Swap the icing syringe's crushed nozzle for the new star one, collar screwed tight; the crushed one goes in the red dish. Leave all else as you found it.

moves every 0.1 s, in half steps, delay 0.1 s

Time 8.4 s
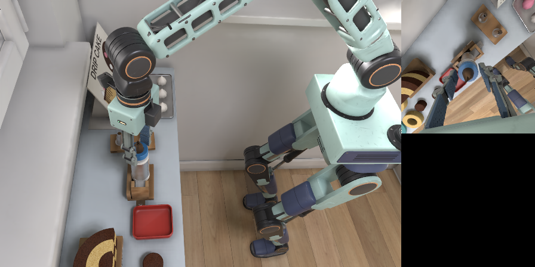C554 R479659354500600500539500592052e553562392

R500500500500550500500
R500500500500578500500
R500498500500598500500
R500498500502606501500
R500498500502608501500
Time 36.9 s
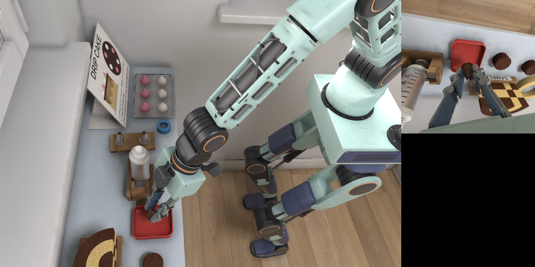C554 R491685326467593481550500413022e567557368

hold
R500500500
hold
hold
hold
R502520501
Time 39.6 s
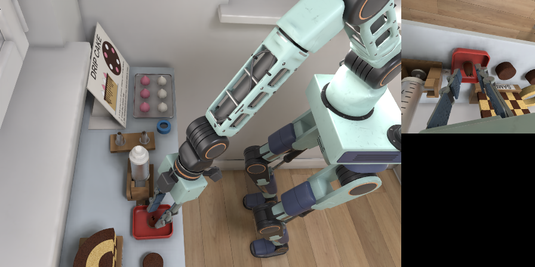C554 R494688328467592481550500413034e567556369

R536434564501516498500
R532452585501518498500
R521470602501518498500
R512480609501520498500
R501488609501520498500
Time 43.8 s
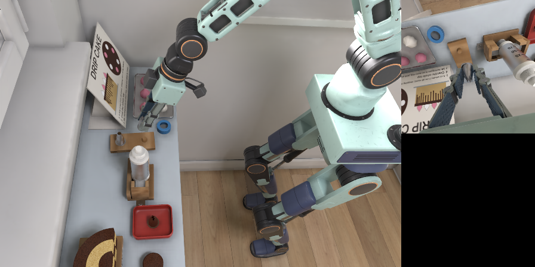C554 R480666381463593493519500402022e573545393

R500426428500488500500
R501438421500490500500
R501452417500490500500
R500468419498490499500
R501494444498492499500
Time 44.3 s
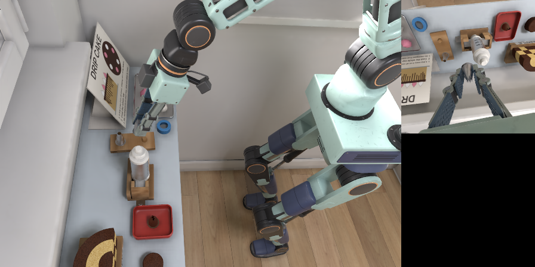C554 R480649360464593489530500404022e579542388

R501516469
R500518487499498502500
hold
hold
hold
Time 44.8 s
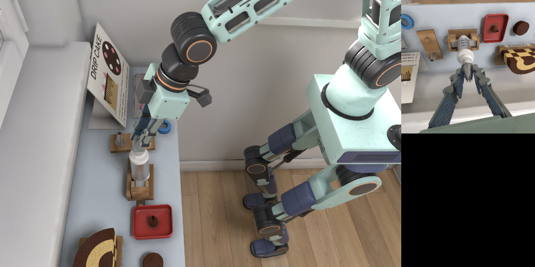C554 R480650354465593488532500405022e578543386

R501512503
R502524505
R501526503
R502520501
R502512501
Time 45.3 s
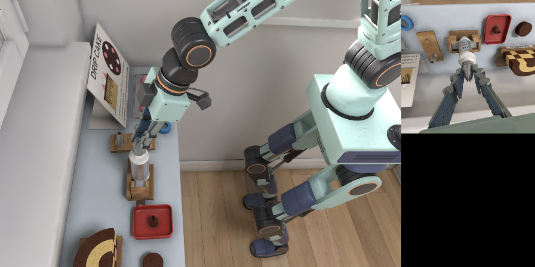C554 R480654355465593488532500405023e577544386

hold
hold
R500500500
R500500500500500500515
hold
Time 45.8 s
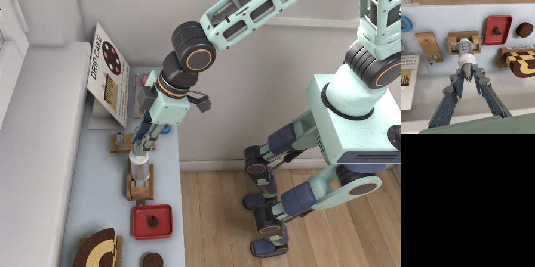C554 R481656355465593488532500405025e576544386

hold
hold
R500496500
R508476502
R517454507500498500500
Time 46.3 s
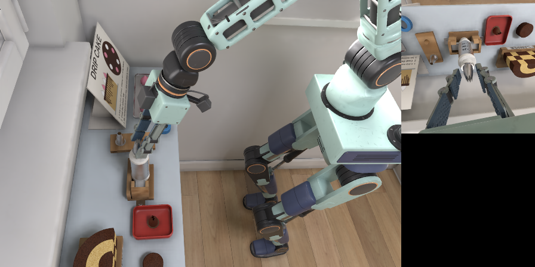C554 R481654355465593488532500405038e577544386

R524450515503492499500
R523468526507484495522
R518504548515468492500
R514534571520454492500
R515556583522444489500
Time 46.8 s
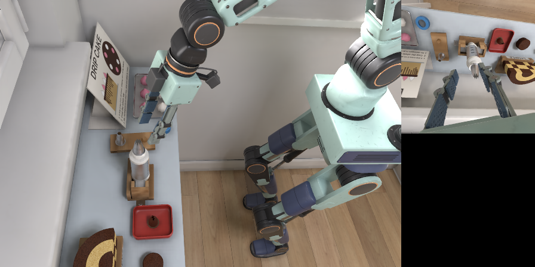C554 R486649363470595490549506413056e582540391

R512564584520440488500
R510572583520438488500
R510574580518438487500
R511576578516436486500
R509578577515436485500e445538532
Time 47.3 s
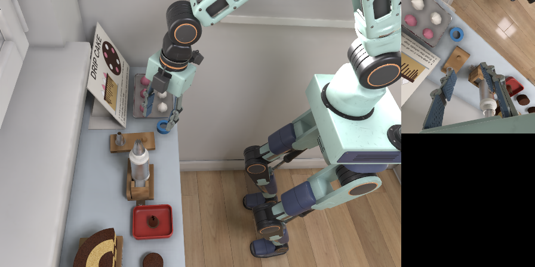C554 R489669388487599495592510461060e568548402

R509578573513436484500e446544530
R508578561510440485500
R505568541506454489500
R504554522504470493500
R502528508502486496500
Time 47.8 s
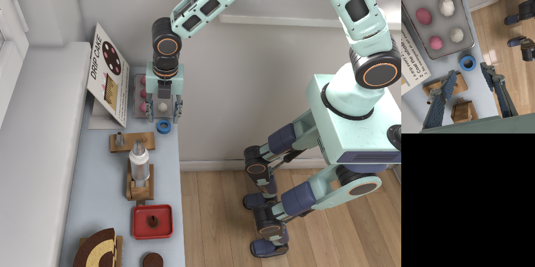C554 R491687401499600499600501506060e557558409

R499508502
hold
hold
R500518500
R502534501500500500494
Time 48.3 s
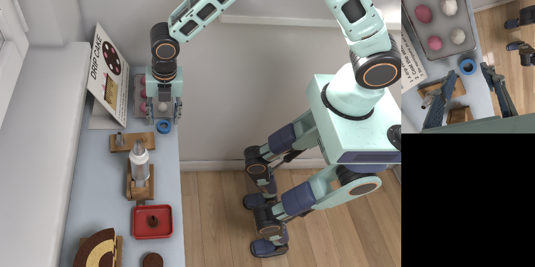C554 R491691402500600500600500510060e554561410

R502538501
R500528500
R500516500
hold
R500500500
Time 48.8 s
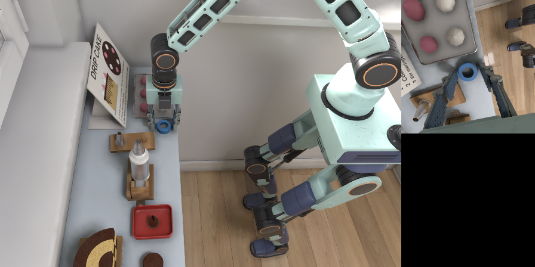C554 R491697402501600500600500510054e551564410

R500500500502500501460
R500500500500500500460
R500500500500500500460
R500500500500500500460
R501500498500500500490
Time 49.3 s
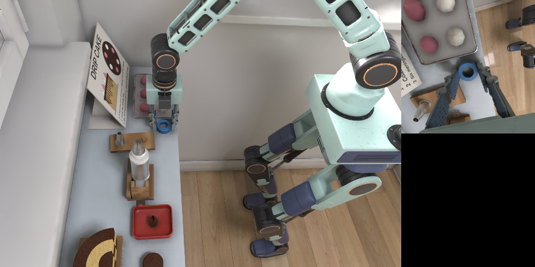C554 R491697402500600500600500510043e551564410

R500500500500500500490
R500500500500500500490
hold
R500500500
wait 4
R500474500500494500500
R498446499500488500500
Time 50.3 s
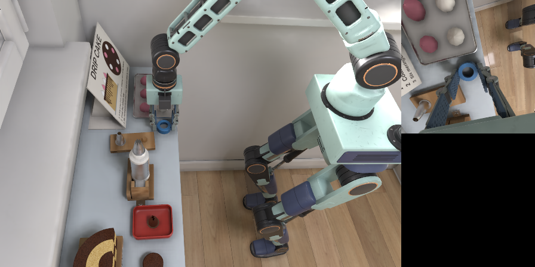C554 R491696402500600500599500512043e552563410

R498420495500478500500
R496408491500468500500
R495404484500464500500
R494404474498464499500
R490410463499464497500
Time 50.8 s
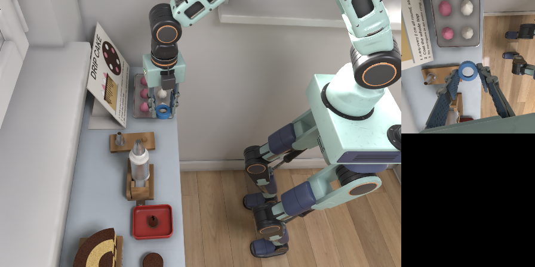C554 R490671398500600500592501539043e562553411

R486412454501464498500
R486422445500464500500
R484430437500462500500
R481438429498464499500
R479446421498464499500
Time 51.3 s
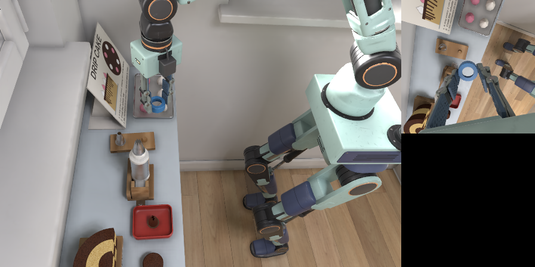C554 R486650383500600500573500568043e565550407

R477456415500464500500
R478464409500464500500
R476474408500464500500
R477486411500466500500
R485508435499474502500
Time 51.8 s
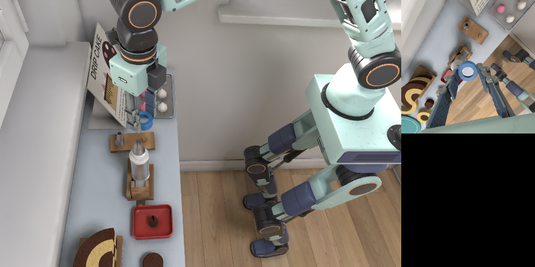C554 R481641361501600500549499587043e559555400

R491522461499482502500
R496518486
hold
R502500501498500499500
hold
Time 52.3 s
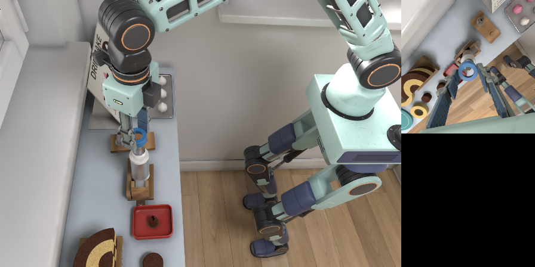C554 R479644354500600500539500592043e555559395

hold
R500522500
R500544500500498500500
R499552502
R499544502
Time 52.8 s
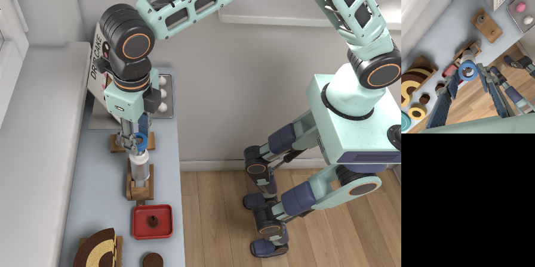C554 R479652354501600500538500592043e553561396

R500536500
R500528500
R500516500
hold
hold
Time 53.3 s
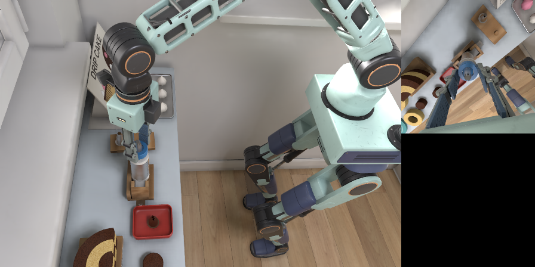C554 R479657354500600500538500592043e552563396

R500504500500522500500
R500504500502548501500
R500504500502576501500
R499504502500598500500
R501504503500608500500
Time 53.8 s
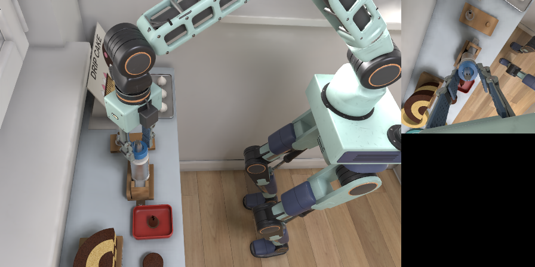C554 R479657354500600500573500569043e553562393

R501504503502610501500
R501504503502610501500
R501502503501608498500
R501502503501608498500
R501502503503610499500
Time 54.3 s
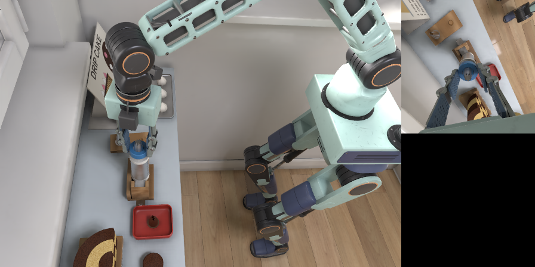C554 R479657354500600499594500466043e556560386

R502502501502610501500
R502502501502608501500
R499502502500608500500
R499502502500608500500
R499502502502610501500
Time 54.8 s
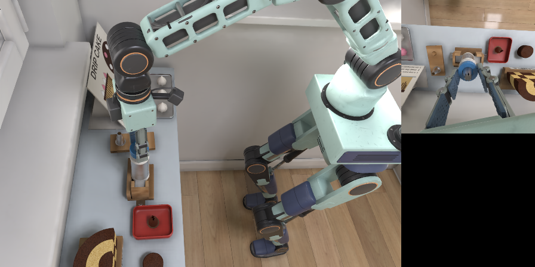C554 R479657354500600499520499402043e558560380

R500502500502610501500
R500502500503608499500
R500500500503606499500
R502500501503608499500
R502500501503608499500
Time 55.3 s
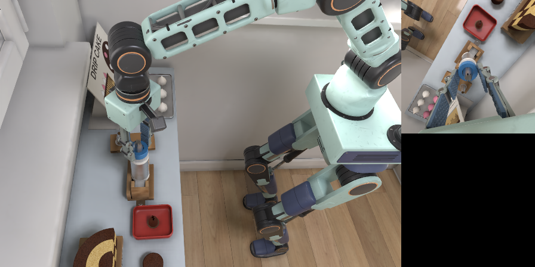C554 R479658354500600499435499424043e560560375

R502500501503608499500
R502500501503606499500e507510465
R501500498502606501500
R501500498502604501500
R500498500500586500500
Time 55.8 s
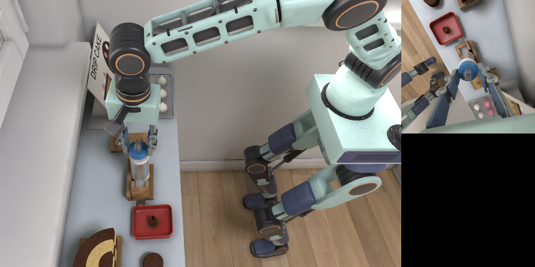C554 R479658354500600500401500514043e562562367

R500498500500562500510
R500498500500534500509
hold
hold
R500502500500494500500
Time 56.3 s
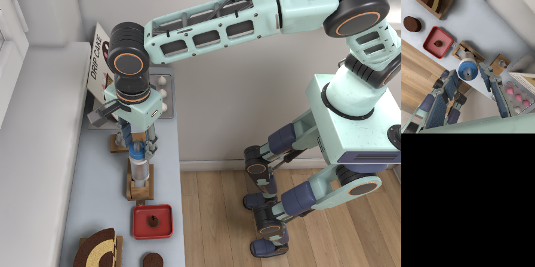C554 R479658354500600500414500551052e563563364

R500500500500476500500
R500500500500454500500
R500500500500426500500
R500500500500404500500
R500500500500394500500
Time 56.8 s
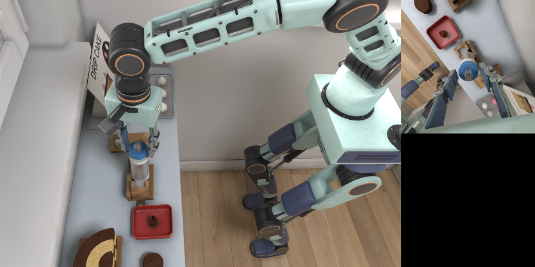C554 R479658354500600500400500501052e562562368

R499502502501392498500
R500500500499392497500
R500500500499394497500
R500500500498392499500
R500500500500390500500
